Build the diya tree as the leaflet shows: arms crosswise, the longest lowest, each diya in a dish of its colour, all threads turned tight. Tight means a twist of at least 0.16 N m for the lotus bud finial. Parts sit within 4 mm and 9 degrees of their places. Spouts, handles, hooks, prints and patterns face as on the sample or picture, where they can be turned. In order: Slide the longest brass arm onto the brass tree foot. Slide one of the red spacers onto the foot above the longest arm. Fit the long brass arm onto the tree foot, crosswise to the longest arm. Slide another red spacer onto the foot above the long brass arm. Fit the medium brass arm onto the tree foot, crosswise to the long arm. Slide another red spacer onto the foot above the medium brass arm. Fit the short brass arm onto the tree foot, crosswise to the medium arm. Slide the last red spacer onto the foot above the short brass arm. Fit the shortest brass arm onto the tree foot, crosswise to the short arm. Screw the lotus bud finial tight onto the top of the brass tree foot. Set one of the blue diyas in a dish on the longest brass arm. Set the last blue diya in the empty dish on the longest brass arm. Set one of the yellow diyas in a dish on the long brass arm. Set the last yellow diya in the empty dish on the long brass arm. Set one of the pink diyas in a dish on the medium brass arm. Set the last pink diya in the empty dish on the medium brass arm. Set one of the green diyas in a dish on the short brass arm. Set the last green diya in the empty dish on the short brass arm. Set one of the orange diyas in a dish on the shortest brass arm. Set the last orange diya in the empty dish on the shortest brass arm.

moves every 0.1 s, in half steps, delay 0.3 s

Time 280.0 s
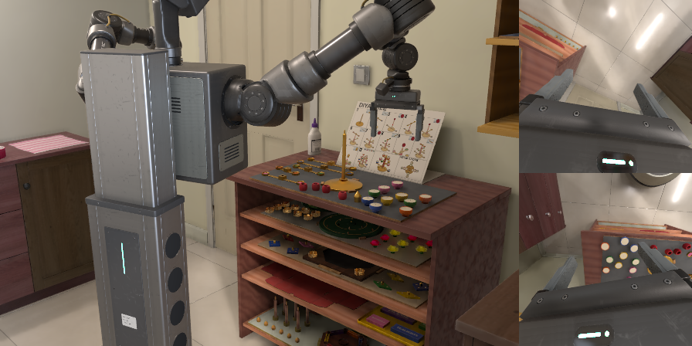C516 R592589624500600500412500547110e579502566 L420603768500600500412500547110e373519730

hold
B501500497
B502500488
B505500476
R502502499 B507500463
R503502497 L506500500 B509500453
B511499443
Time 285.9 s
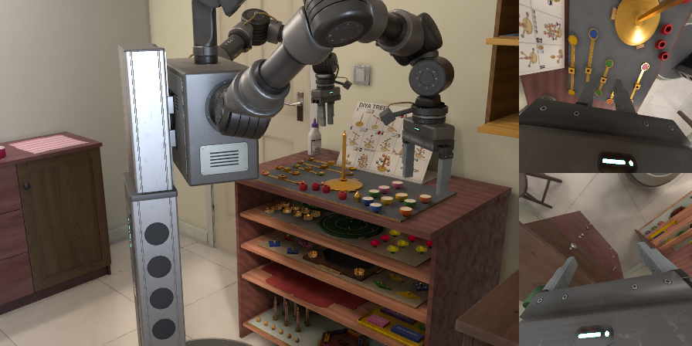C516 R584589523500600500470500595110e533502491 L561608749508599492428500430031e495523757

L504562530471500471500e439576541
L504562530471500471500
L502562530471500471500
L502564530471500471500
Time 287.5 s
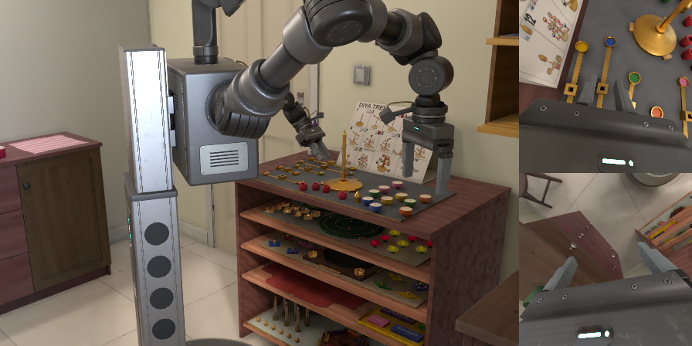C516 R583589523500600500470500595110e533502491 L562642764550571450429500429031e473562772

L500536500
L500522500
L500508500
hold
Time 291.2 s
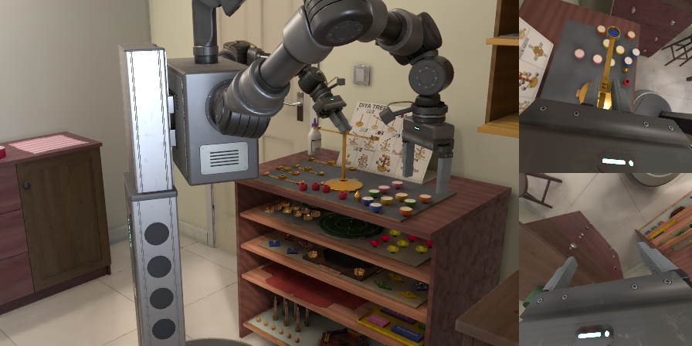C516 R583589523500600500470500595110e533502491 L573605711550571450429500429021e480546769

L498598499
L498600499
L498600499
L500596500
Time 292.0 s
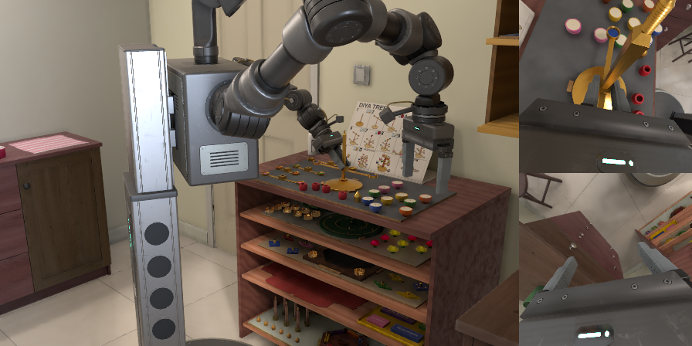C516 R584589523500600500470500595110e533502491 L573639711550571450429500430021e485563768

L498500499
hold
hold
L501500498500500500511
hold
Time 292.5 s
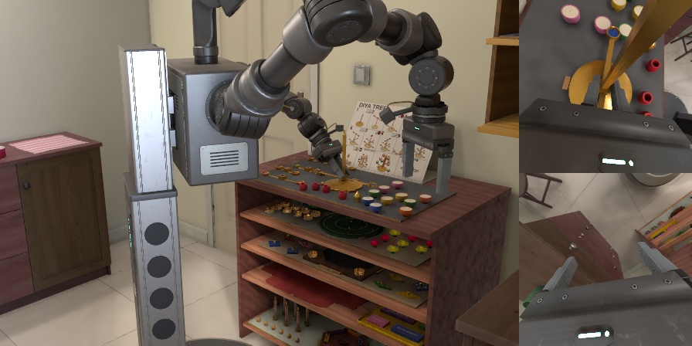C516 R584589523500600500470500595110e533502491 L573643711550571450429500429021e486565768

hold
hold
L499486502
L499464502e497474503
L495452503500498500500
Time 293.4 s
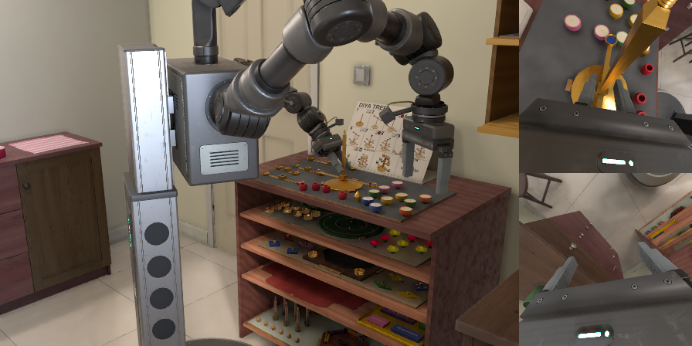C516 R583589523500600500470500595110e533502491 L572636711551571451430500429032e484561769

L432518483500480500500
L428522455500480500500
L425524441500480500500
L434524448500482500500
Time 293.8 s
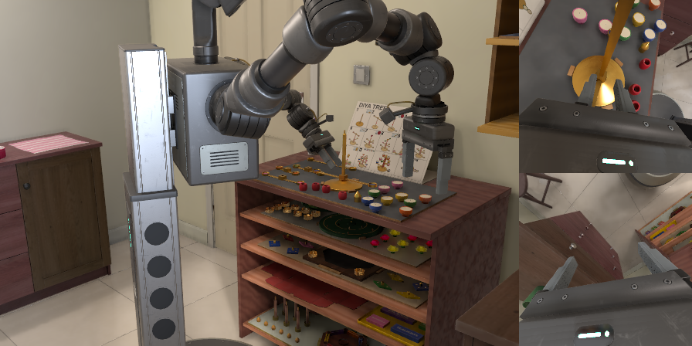C516 R583589524500600500470500595110e533502491 L562636713556571457439500421038e473562772

L451524461500488500500
L471518477500492500500e498510501
L488510490
hold
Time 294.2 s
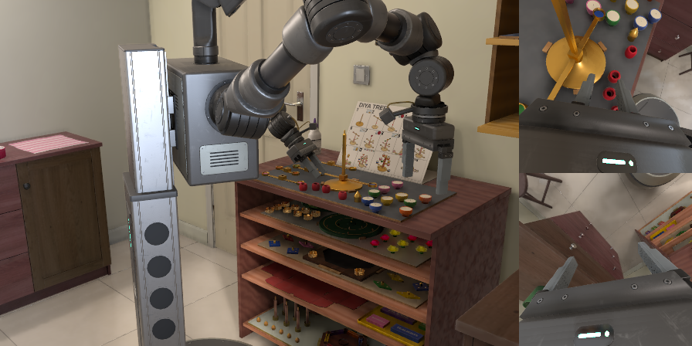C516 R583589523500600500470500595110e533502491 L550640703561571464449501414038e469566773

hold
hold
L500514500
L500530500498502499500
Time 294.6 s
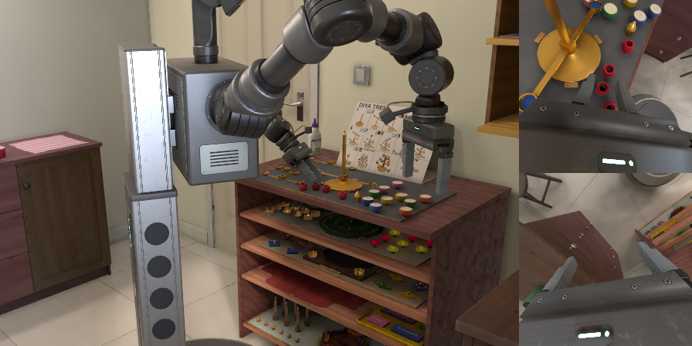C516 R583589523500600500470500595110e533502491 L548642702561571465450501413038e469567772

L500540500
L502536501
L500522500500500500500
hold
L500500500
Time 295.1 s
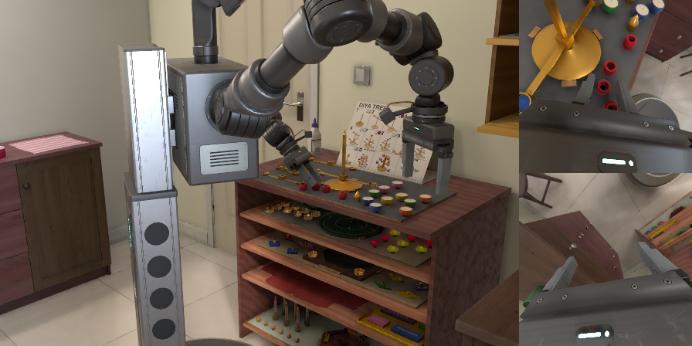C516 R583589523500600500470500595110e533502491 L548647702561570464449500414038e470571772

L500500500500500500484
hold
hold
hold
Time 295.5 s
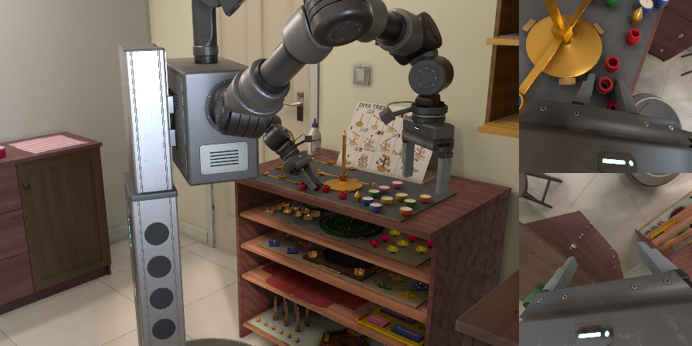C516 R583589523500600500470500595110e533502491 L548649702561570464449500414038e470571772

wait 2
L500496500500500500494
L504474501
L507448504
L518422509
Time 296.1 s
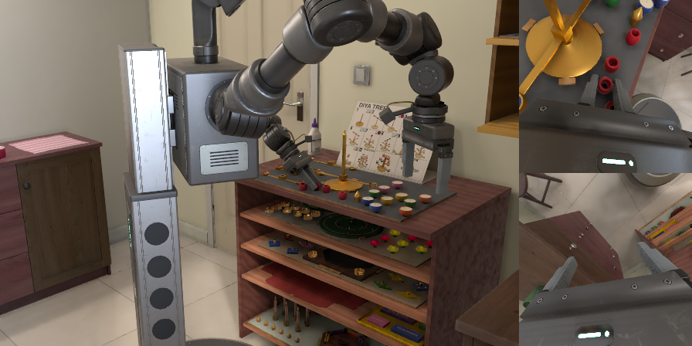C516 R583589523500600500470500595110e533502491 L548649702561570464449500414027e470571772

L527408516e503438505
L538398521e507432504
L540398522e508438500
L542400522
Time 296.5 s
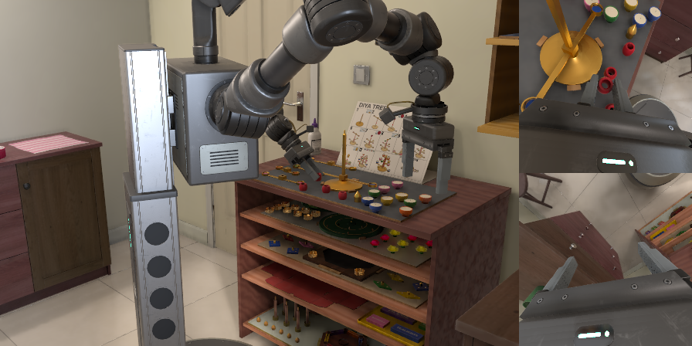C516 R583589523500600500470500595110e533502491 L551636704561570464449500414027e469564773

L542400522
L546400519
L548408516
L551426512
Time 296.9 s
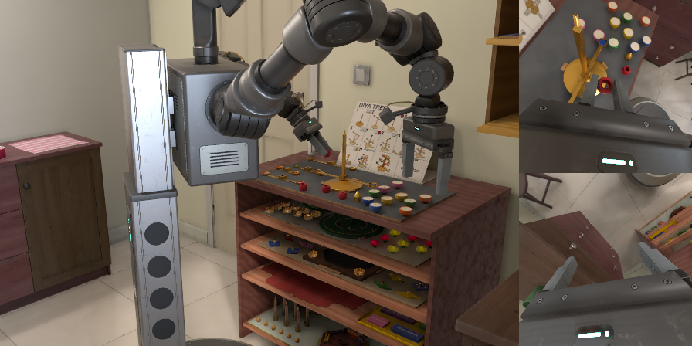C516 R583589523500600500470500595110e533502491 L559616708561570464449500414027e470552773

L547444511
L540468507
L532482505e523484492
L518496503e517486492
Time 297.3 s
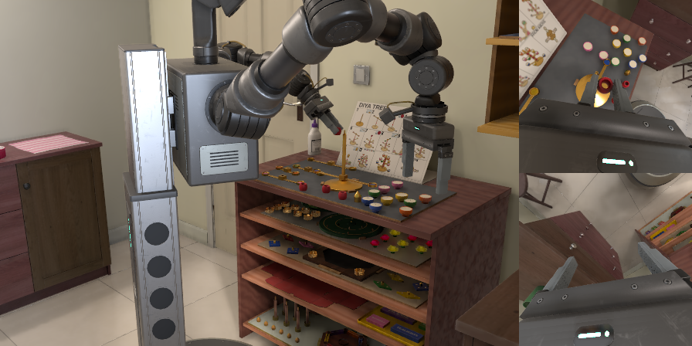C516 R583589523500600500470500595110e533502491 L569601711561571464449500414027e475545771

L508498502e507492496
Le500502500
hold
hold
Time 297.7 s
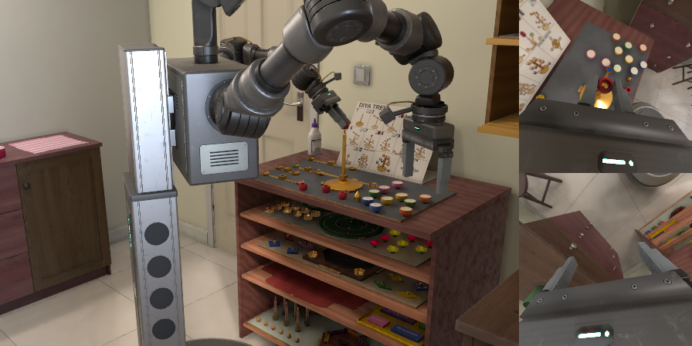C516 R584589523500600500470500595110e533502491 L573599712561571464449500414027e478542770

hold
L500508500
L498518499
L498526499
L500528500
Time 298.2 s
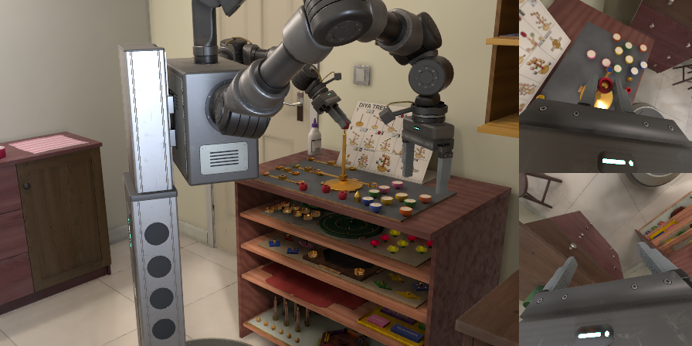C516 R583589523500600500470500595110e533502491 L573599712561570464449500414027e478543770

L500532500
L500540500
L498562499
L500580500
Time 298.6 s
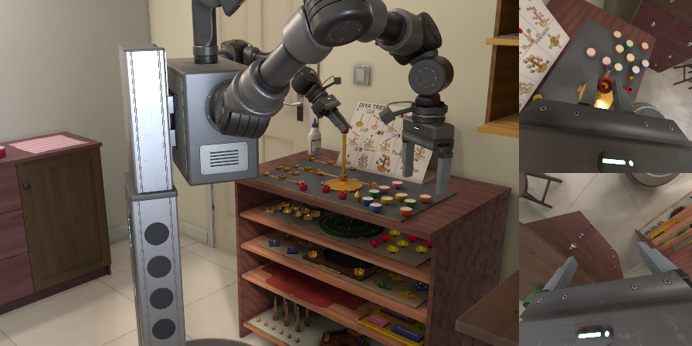C516 R583589523500600500470500595110e533502491 L573604712561570464449500414027e479546770

L500592500
L500592500e513542498
L498592499
L498588499
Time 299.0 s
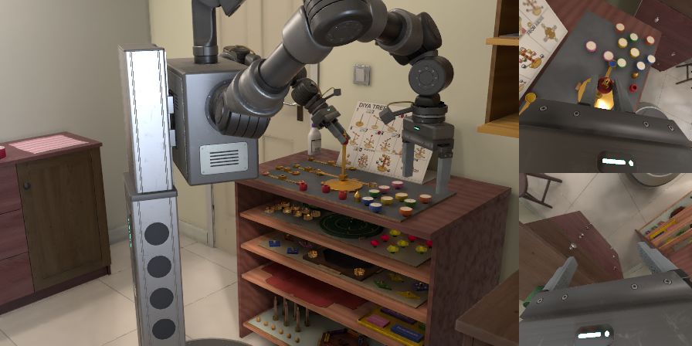C516 R583589523500600500470500595110e533502491 L573616712561571464449500414027e480554770

L498572499
L500552500
L500528500
hold
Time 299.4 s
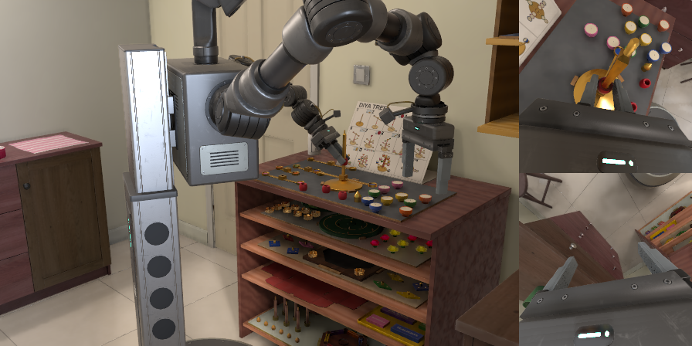C516 R583589523500600500470500595110e533502491 L573634711561571464449500414027e482562769

hold
L500500500502500501511
hold
hold
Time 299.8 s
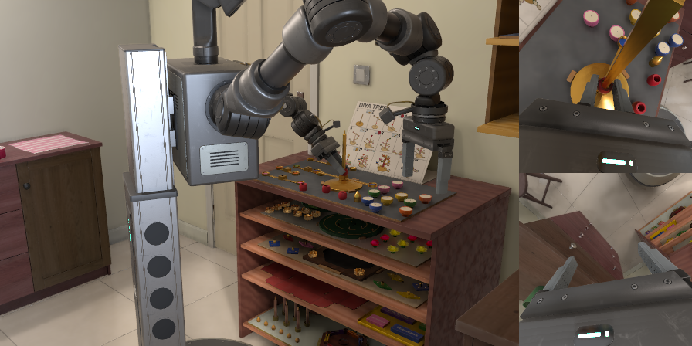C516 R583589523500600500470500595110e533502491 L573639711561570464449500414027e483564769

hold
L500494500
L499476502
L498454501
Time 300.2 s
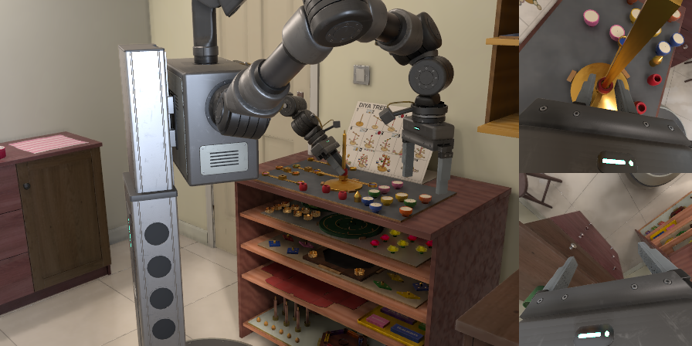C516 R583589523500600500470500595110e533502491 L573639711561571465449500414038e483564769

L490448506499500502500
L479454515501502502493
L468474541503506505500
L462490568504510507500e449480512
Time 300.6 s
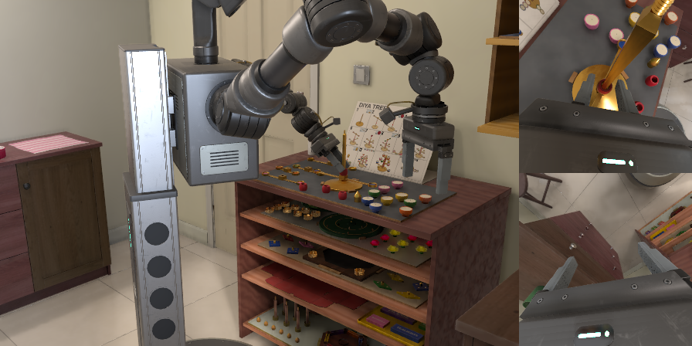C516 R584589523500600500470500595110e533502491 L573634712561571464449500414038e481560770

L473506594506510510500e460482509
L486514606506512510500e479484502
L501520613507512510500
L507520614507512510500
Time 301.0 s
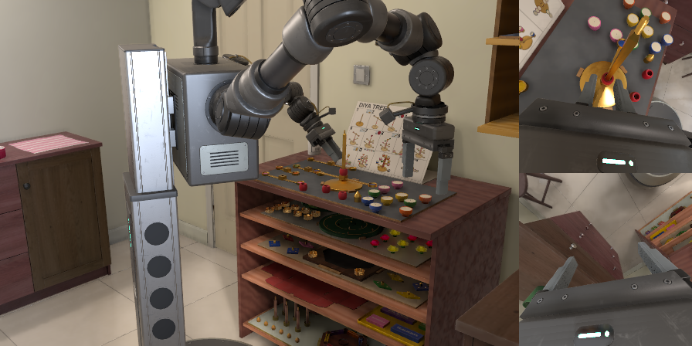C516 R583589523500600500470500595110e533502491 L566629721557574463446500416031e473556772

L510520611507510510500
L510520611507510510500
L512520612509510511500
L510522611510510509500
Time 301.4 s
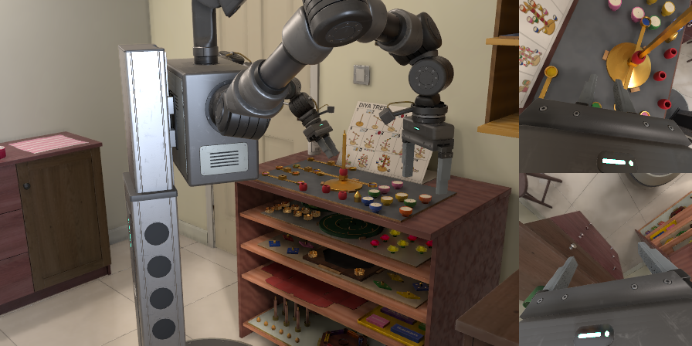C516 R584589523500600500470500595110e533502491 L567633743549579462439500421031e474555772

L512524605508510509500
L508530596508508509500
L508528573507506506500
L503524547505504504500
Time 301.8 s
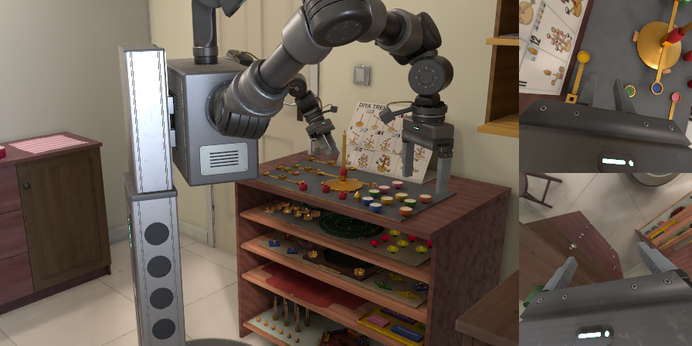C516 R584589523500600500470500595110e533502491 L569637764541584463434500425031e485555768

L502514523
L500506508
L499502502502500501500
hold
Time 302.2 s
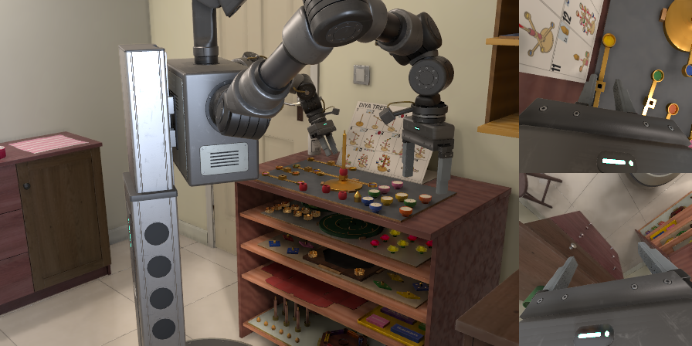C516 R584589523500600500470500595110e533502491 L570642777536586464430499428031e495557764

hold
L500510500
L500520500
L500530500
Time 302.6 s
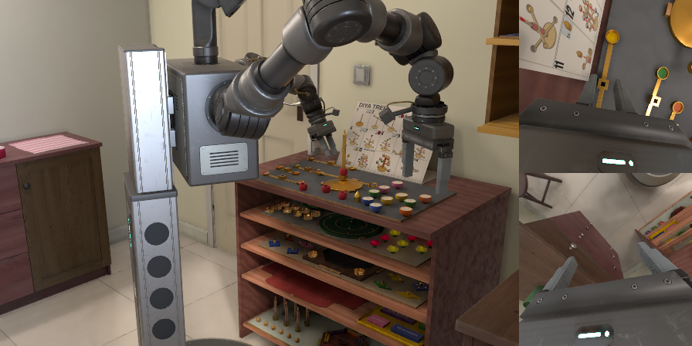C516 R583589523500600500470500595110e533502491 L570642778536587465430500428031e495557764

L500528500
L500528500
L500522500
hold
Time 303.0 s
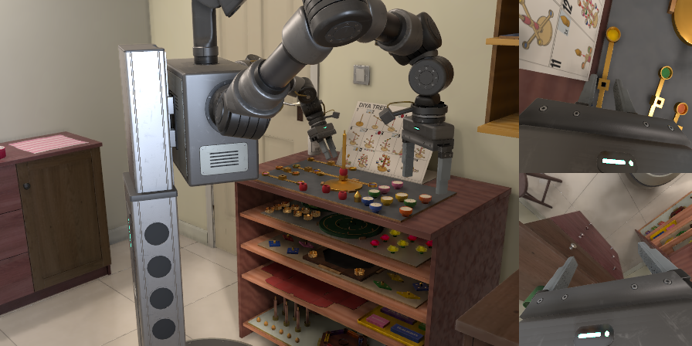C516 R583589523500600500470500595110e533502491 L570646778536587465430500428031e496561764

hold
L499500502
L499500502500500500484
hold
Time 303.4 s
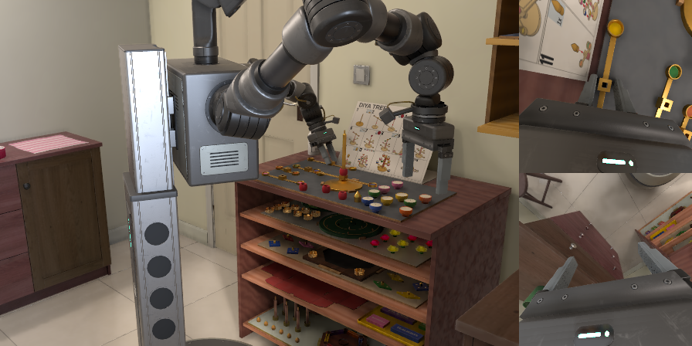C516 R584589523500600500470500595110e533502491 L570650778536587465430500428031e497563763

hold
hold
hold
hold
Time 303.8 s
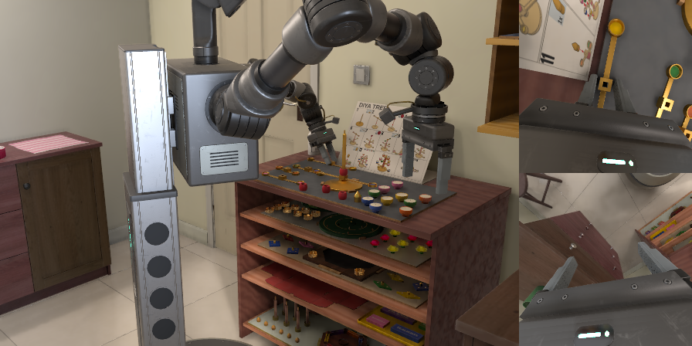C516 R583589523500600500470500595110e533502491 L570650778536587465430500428031e497563763

hold
L499500498500500500493
L500484494500496500504
L499458487500490500500
L503436474500482500500
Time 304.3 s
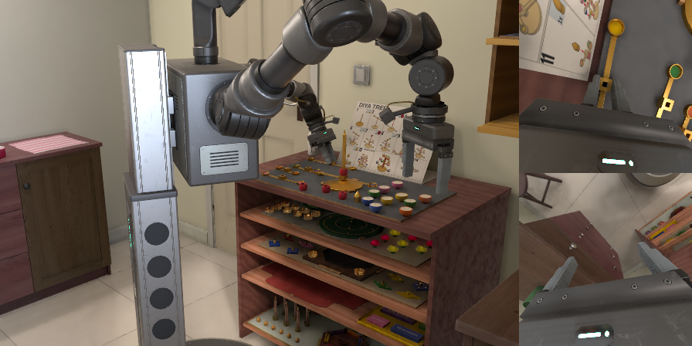C516 R583589523500600500470500595110e533502491 L570650778536587465430500428021e497563763

L502428455500470500500
L502432440500462500500
L503438438498458499500
L503444437498458499500
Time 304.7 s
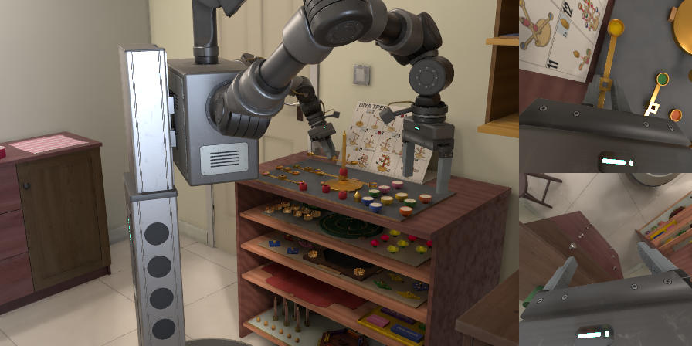C516 R584589523500600500470500595110e533502491 L570640773539587470439500420021e488556767

L503450438498458499500e469478508
L503452437500458500500e480476505
L503452437500458500500e494476500
L503450437500458500500e512478495
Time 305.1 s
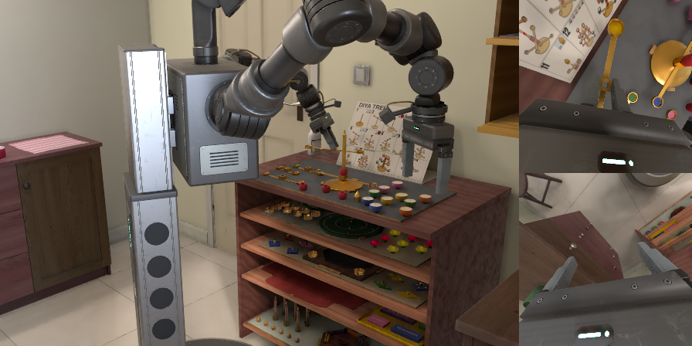C516 R583589523500600500470500595110e533502491 L571629761546587482465500406021e478552770

L503454438500458500500e524472490
L505452439498458499500
L503454438498458499500
L503452438500456500500
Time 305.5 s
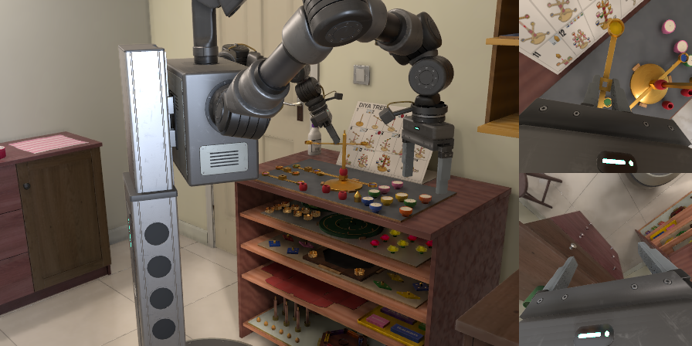C516 R583589523500600500470500595110e533502491 L571620749550587497493500400021e480547770

L502454436500456500500
L503456438500456500500
L503456437500458500500e580428439
L502456436499458502500e580408423
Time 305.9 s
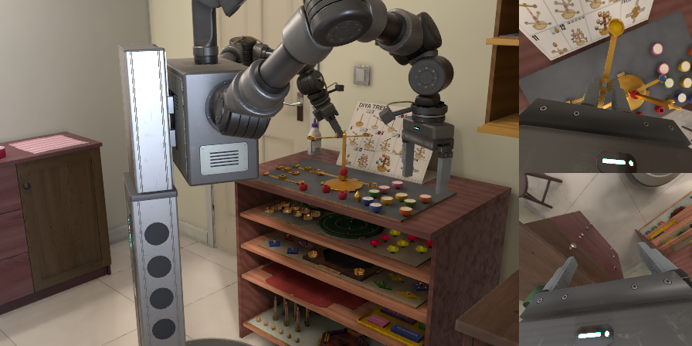C516 R583589523500600500470500595110e533502491 L572611737549586511522500402021e490539765

L500458435499456502500e576398407
L500464435500456500500e571404397
L500472440500458500500e562412393
L498482448500466500500e551430402
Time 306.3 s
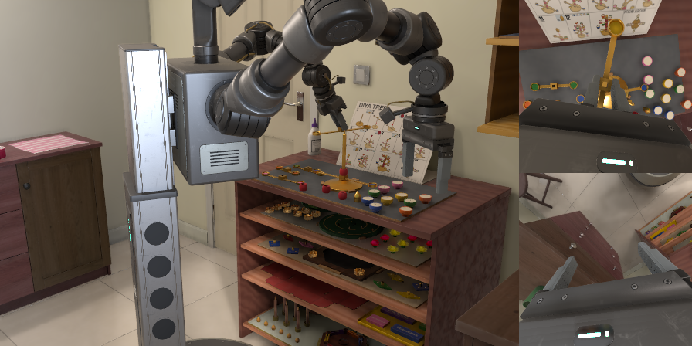C516 R584589523500600500470500595110e533502491 L572603725544587524548500413021e505524751

L498494462498474499500e536454425
L498500477498484499500
hold
L499500498500498500500
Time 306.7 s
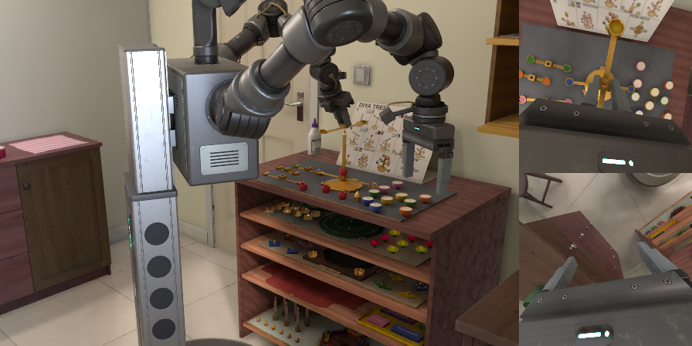C516 R584589523500600500470500595110e533502491 L572599714537586534568500426021e515510733

hold
hold
L500508500
L499518502
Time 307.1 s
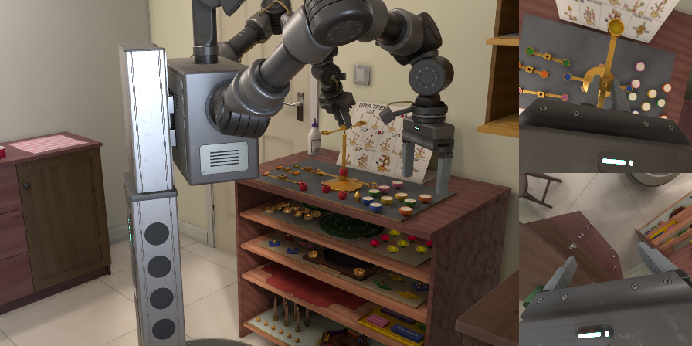C516 R583589524500600500470500595110e533502491 L572600713536587535570500429021e516509730

L499526502
L499528502
L498536499
L498548499
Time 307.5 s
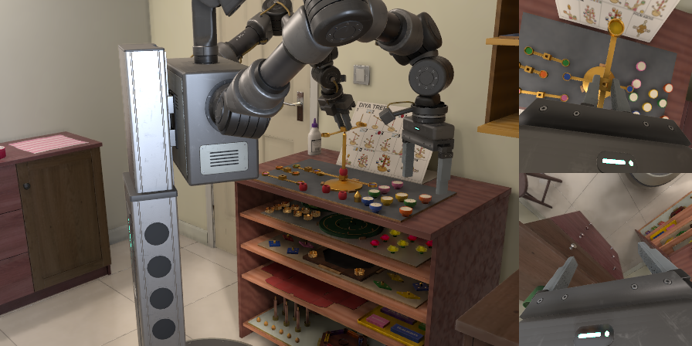C516 R584589523500600500470500595110e533502491 L572603714536587535570500429021e517511731

L500570500
L500588500e535558495
L498598499e535564493
L498594499
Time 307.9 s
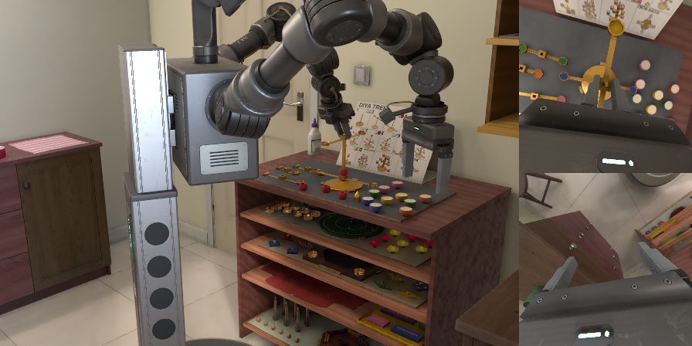C516 R583589523500600500470500595110e533502491 L572612714536586535570500429021e521518731

L498576499
L500554500
L498528499
hold
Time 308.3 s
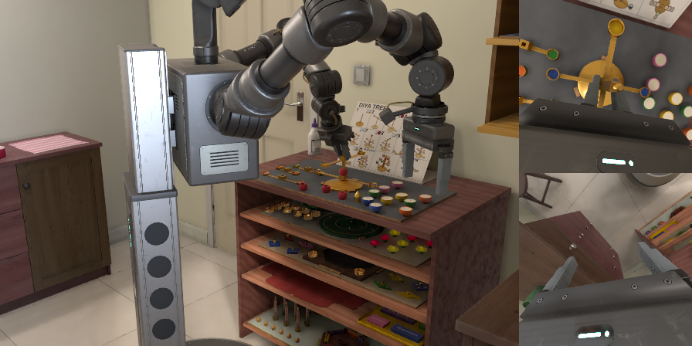C516 R584589523500600500470500595110e533502491 L572630714536586535570500429021e527530730

hold
hold
L500500500499500502511
hold
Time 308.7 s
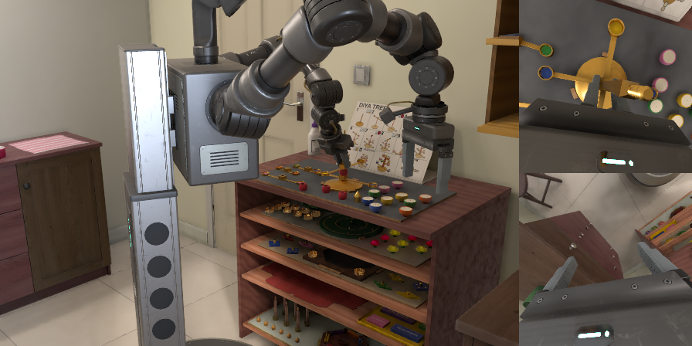C516 R584589523500600500470500595110e533502491 L572634714536586535570500429021e528533730

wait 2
L498496499
L490476491
L480456482
L469452479501506498500
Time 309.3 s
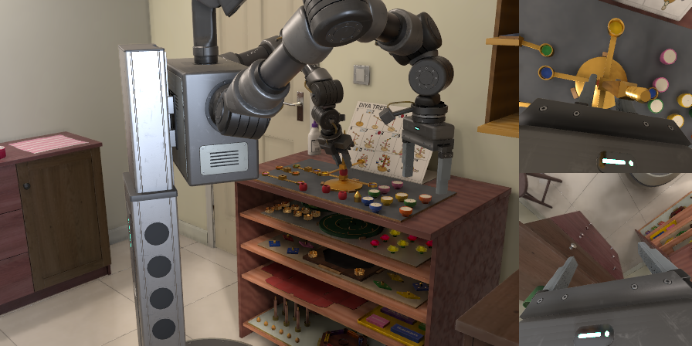C516 R583589523500600500470500595110e533502491 L572634714535587535570500429032e528533730

L461464485502514499506
L451488497503524497500
L445508505504534495500
L440526506504540495500e472522548
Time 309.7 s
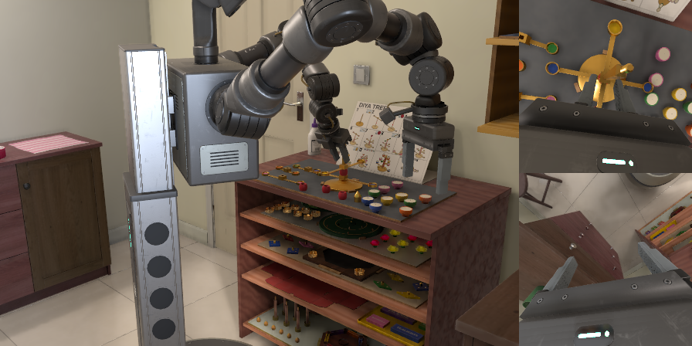C516 R583589523500600500470500595110e533502491 L568627710537586534568500427032e526527730

L443534503504540495500e473536551
L449542498504540495500e470562560
L453548491504542493500e457594577
L459552482502542492500
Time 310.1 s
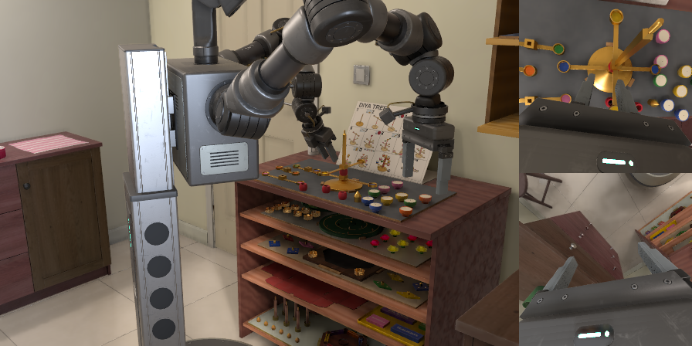C516 R583589523500600500470500595110e533502491 L557629711547584527550500414038e521530738

L468548472502542492500
L490534456500540492500
L508522444500538494500
L522516446499528496500
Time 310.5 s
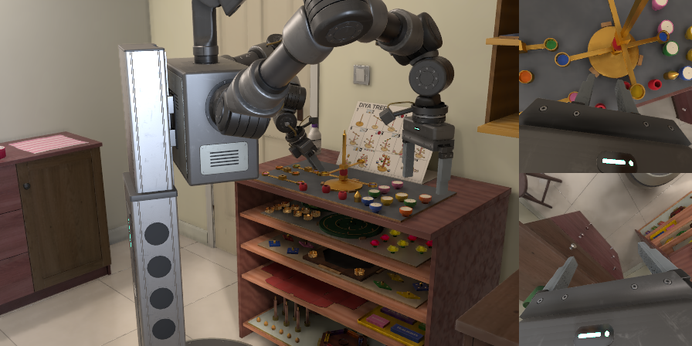C516 R584589523500600500470500595110e533502491 L548638708556582514525500403038e512548752

L525514457499520498500
L520508474499510498500
hold
hold
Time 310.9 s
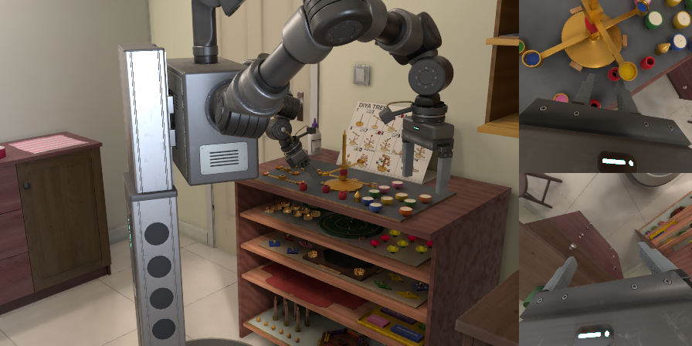C516 R583589523500600500470500595110e533502491 L550643699561579502502500400038e507560757

hold
hold
L511512499
L520524497
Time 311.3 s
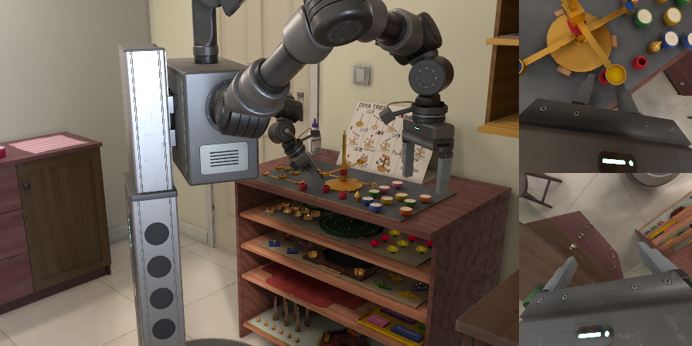C516 R583589523500600500470500595110e533502491 L551643697562579500500500400038e507562757

L523532498
L523526500
L515516500
hold
